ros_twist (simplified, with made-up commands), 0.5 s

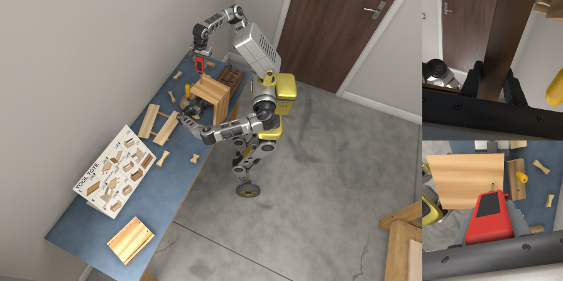R 399 -81 437, -1 -1 -100, 95 -31 0, 42. L 395 -89 160, -50 -87 0, 87 -50 0, 32. Base. Camera 306 1043 1473, 1 -52 -85, -100 -6 3

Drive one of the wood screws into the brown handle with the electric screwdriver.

right_twist: {linear: {x: 0.002, y: 0.001, z: -0.004}, angular: {x: 0.00, y: 0.00, z: 0.00}}
right_gripper: {position: 0.032}
left_twist: {linear: {x: 0.000, y: 0.000, z: 0.000}, angular: {x: 0.00, y: 0.00, z: 0.00}}
left_gripper: {position: 0.022}
cmd_vel: {linear: {x: 0.000, y: 0.000}, angular: {z: 0.000}}
